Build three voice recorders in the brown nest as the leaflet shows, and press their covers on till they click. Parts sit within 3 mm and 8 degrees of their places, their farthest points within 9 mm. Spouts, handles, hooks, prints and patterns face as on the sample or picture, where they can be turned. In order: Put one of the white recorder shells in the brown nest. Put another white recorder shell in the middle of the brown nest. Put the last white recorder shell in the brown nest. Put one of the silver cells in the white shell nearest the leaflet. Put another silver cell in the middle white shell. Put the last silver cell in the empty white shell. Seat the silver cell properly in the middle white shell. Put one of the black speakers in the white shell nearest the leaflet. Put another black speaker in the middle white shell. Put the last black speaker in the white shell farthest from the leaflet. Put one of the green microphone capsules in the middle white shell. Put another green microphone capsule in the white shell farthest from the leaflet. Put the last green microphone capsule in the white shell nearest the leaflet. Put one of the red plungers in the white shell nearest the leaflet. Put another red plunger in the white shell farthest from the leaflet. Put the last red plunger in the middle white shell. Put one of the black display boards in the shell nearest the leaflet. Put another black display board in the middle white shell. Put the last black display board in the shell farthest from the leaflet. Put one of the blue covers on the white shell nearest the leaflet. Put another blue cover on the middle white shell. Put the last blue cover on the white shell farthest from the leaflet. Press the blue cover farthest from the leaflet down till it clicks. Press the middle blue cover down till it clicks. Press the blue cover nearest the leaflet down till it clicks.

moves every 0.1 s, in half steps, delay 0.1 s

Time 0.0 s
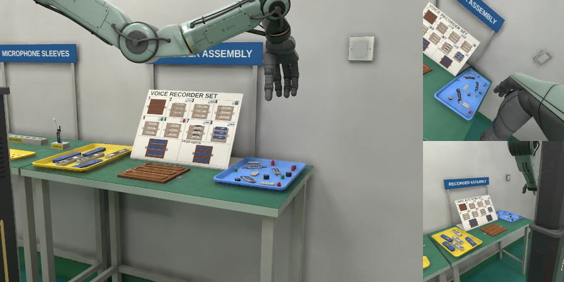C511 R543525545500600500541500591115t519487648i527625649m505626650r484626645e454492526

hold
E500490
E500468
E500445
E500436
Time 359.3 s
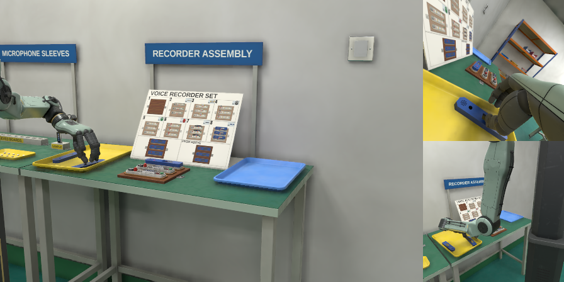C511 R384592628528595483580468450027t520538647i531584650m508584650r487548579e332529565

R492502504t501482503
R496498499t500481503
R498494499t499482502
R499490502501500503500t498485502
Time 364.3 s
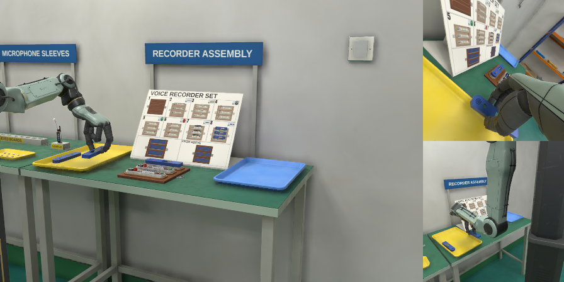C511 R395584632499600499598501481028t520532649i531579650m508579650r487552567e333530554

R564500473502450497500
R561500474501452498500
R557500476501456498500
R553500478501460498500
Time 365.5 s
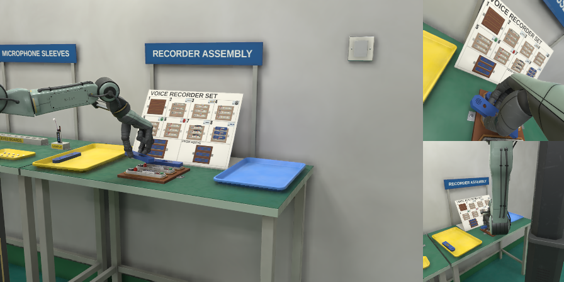C511 R433584616500600499568500573028t520532649i531579650m508579650r487552567e339530553

R553508478500460500500
R541514482501468498500
R521518490500484500500
R505514496498494499500
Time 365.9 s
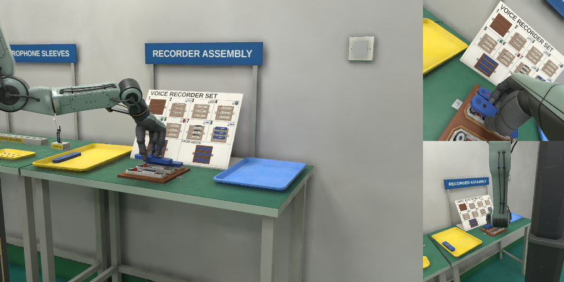C511 R444586612500600500544500590028t520532649i531579650m508579650r487552567e353527556

hold
R497502501
hold
hold
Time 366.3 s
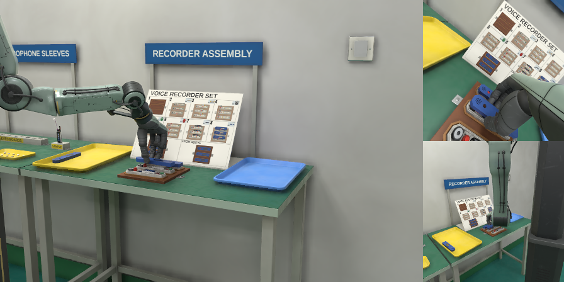C511 R445588612501600499542500591028t520532649i531579650m508579650r487552567e355527557

hold
hold
R498504499
R499508497498498499500
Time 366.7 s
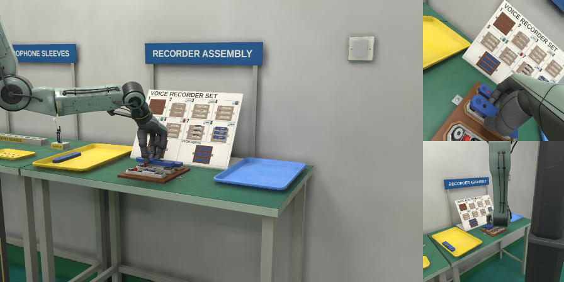C511 R445588612501600499542500591028t520532649i531579650m508579650r487552567e354527557

R499512497
R500514500
R500514500
R500510500
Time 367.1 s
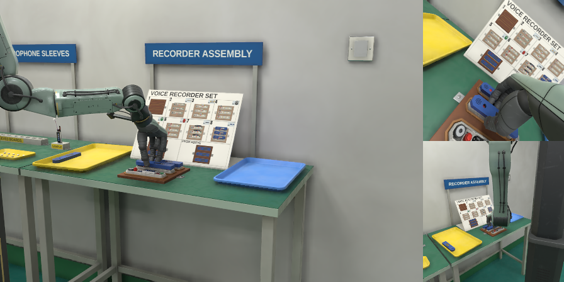C511 R445591611501600499541501591028t520532649i531579650m508579650r487552567e355527557

R500506500
R500504500
R500504500
hold
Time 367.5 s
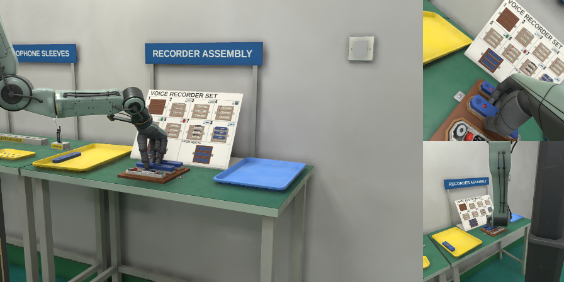C511 R445592611501600499541501591028t520532649i531579650m508579650r487552567e355527557

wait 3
Rt501506499i499498500m500497499
R500502500t500501500i500499500m500499500
Rt500499500i500501500m500501500
hold
Rt500499500i500501500m500502500
Ri500502500m500502500
Rt500497500i500504500m500505500
Rt500496500i500503500m500506501
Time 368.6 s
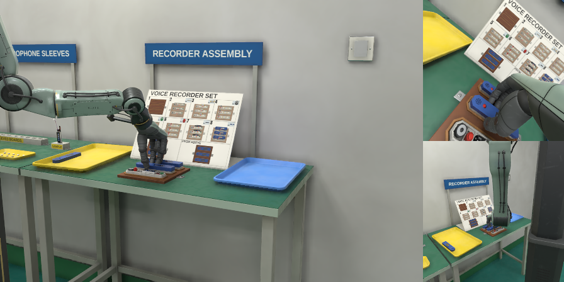C511 R445593611501600499541500591032t519530649i531581650m508580650r487552567e355527557

R499494502t500498500i500501500m500506501
R498484503500498500500i500499500
R484468509501492498500m500502500r500499502
R466456518503482499500t500501500m500499500r500497507
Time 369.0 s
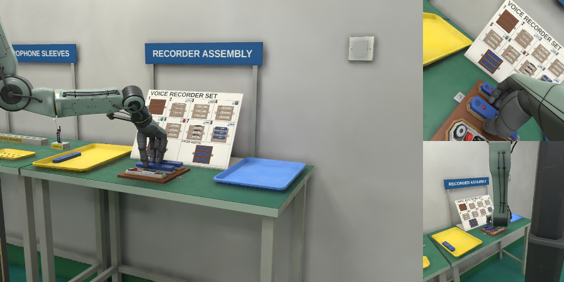C511 R444590612502600499540500592038t519527649i531583650m508586650r487552567e354527556

R436466534506468499500i500501500r500497508
R410482547508456498500m500498499r500497508
R395494554510450500500r500499506
R390498558512446501500m500499500
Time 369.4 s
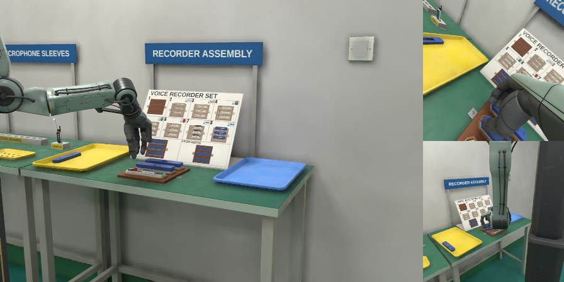C511 R429584620503600504514495599037t519528649i531583650m508584650r487548576e348528556

R387502559512444503500
R387502559512444503500r500500501
R389502560513444506500
R389500560512442508500
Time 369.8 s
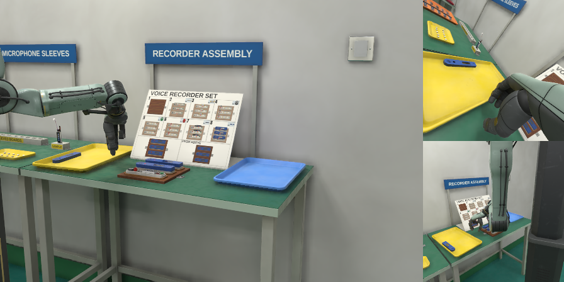C511 R404584633499599513473487595037t519528649i531584650m508584650r487548579e343529556

R391500561512442508500
R391500561510444510500
R390500563509444511500
R390500563509444511500
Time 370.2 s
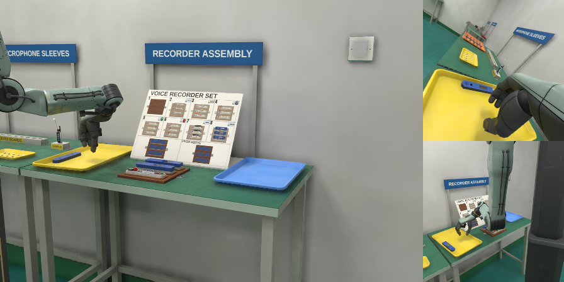C511 R379584647487598517436479574037t519528649i531584650m508584650r487548579e345529561

R391500561508446510500
R397502558507448512500
R416510549505456511500
R439518536504468508500
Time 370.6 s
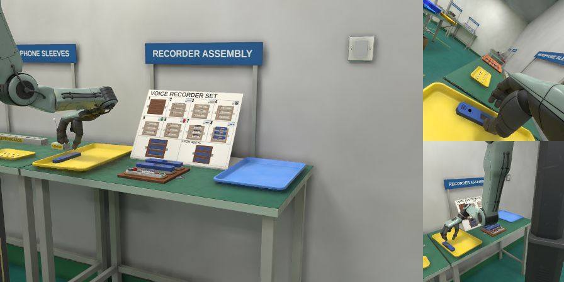C511 R355584660474596513414470542037t519528649i531584650m508584650r487548579e349526573

R467520521501482506500
R487518508501494503500
hold
R500502500
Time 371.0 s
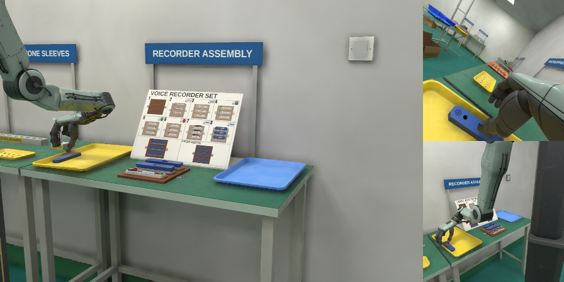C511 R348589663469595510411468531037t519528649i531584650m508584650r487548579e351523582

hold
hold
hold
R500504500
R500510500
